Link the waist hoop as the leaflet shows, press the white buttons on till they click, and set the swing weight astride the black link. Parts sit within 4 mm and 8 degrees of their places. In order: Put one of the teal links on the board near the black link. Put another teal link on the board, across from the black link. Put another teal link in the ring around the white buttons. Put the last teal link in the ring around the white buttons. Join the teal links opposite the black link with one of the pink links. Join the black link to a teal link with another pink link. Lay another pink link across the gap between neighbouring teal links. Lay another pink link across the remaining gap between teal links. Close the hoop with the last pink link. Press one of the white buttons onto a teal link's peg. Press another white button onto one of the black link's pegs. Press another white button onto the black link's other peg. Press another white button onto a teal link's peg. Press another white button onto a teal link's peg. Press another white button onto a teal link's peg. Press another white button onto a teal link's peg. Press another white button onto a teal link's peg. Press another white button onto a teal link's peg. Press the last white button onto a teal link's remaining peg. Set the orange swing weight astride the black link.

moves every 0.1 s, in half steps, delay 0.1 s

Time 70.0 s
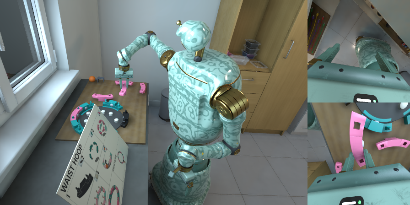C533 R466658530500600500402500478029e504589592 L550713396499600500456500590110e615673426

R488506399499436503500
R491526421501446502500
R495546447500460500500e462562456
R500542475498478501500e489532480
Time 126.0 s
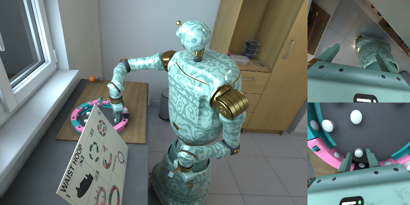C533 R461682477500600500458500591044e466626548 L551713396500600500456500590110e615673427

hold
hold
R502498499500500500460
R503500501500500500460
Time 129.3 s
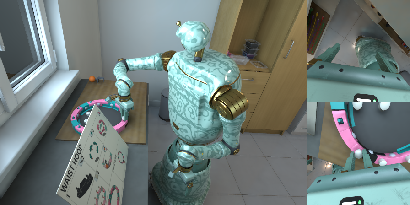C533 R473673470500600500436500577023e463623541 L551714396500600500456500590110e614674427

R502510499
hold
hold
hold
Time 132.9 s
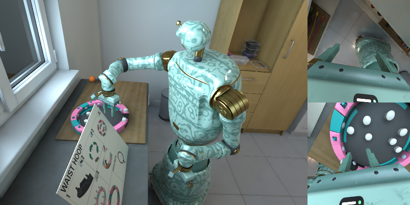C533 R449668471500600500414500551044e463621542 L550714396500600500456500590110e615673427

R448528502499474503500
R473526501499484504500
R491520499501494502500
R497512499501498502500
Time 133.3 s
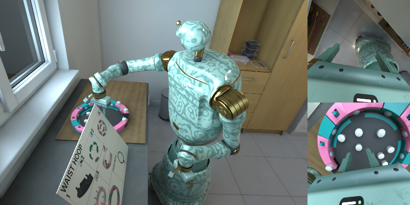C533 R440673472500600500407500536044e463625539 L550713396500600500456500590110e615673427

R498508501
hold
hold
hold
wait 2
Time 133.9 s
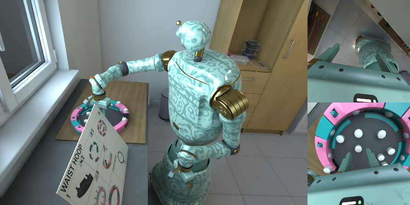C533 R439674472500600500406500535044e463627539 L550714396500600500456500590110e615673427

R502506499
R502516499
R502528499
R502536499e510528499
R500530500
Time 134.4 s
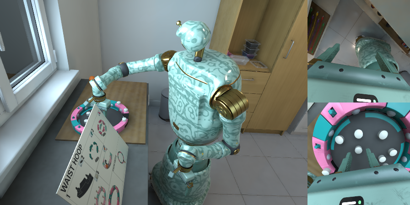C533 R440678472500600500406500535044e464629539 L550713396500600500456500590110e615673427

R500522500
R500514500
R502508499
hold
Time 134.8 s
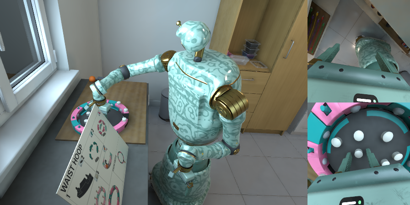C533 R439683472500600500406500535044e466633538 L551713396500600500456500590110e614674427

R500500500
R501500502500500500460
R501500502500500500460
R500498500500500500460
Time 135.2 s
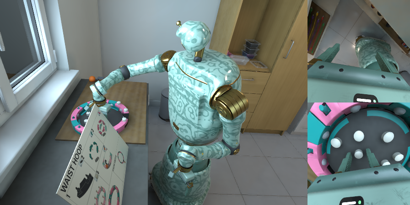C533 R440684472500600500406500535042e466633538 L550714396500600500456500590110e614674427

R500498500500500500490
R500500500500500500490
R500500500500500500490
hold
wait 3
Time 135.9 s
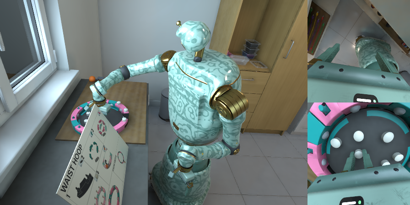C533 R439684471500600500406500535023e466633538 L550714396500600500456500590110e614674427

R503488501
R503474501
R500454500
R504440494500498500500
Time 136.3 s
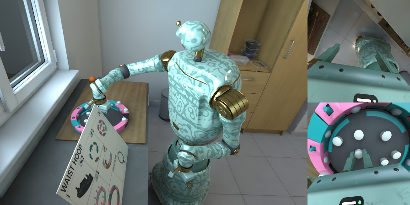C533 R440680472500600500406499535023e465631538 L551714396500600500456500590110e614674427

R527438472500488500500
R551448450500478500500
R567472434500474500500
R572490430499472498500e493506439
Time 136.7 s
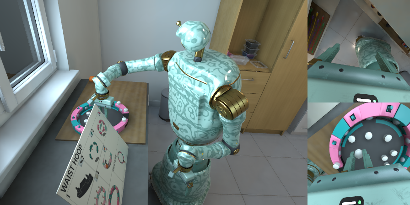C533 R447668464499600500403499525023e462625535 L551713396500600500456500590110e614674427

R560502440499478498500
R544510456500484500500
R527510474
R515512487
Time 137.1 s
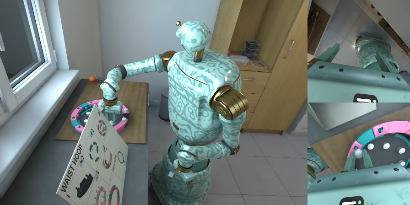C533 R458669452499600500400499510023e461626524 L551713396500600500456500590110e614674427

R506510494499498498500
R502508499
hold
hold
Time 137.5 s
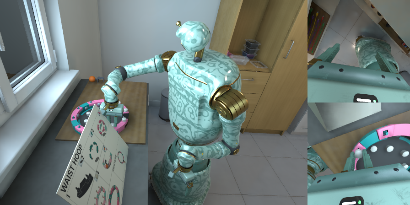C533 R460671451500600500400500509023e461628522 L550714396500600500456500590110e614674427

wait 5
R502504499
R501508502
R501508502
R501508502
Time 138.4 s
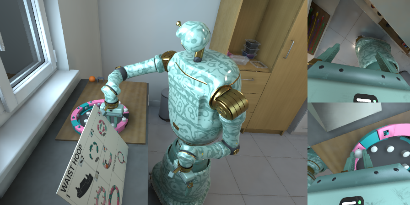C533 R459672451500600500400500509023e462628522 L551714396500600500456500590110e614674427

R502512499
R500512500
R500508500
hold
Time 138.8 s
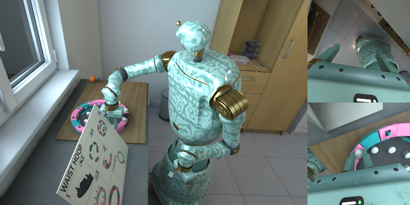C533 R459675451500600500400500509023e462630522 L551714396500600500456500590110e614674427

hold
hold
R502506499
R500514500
R500514500
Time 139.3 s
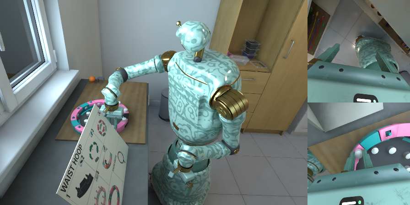C533 R460676451500600500400500509023e463631522 L551713396500600500456500590110e614674427

R500514500
R500516500500500500500
hold
hold
R501504502
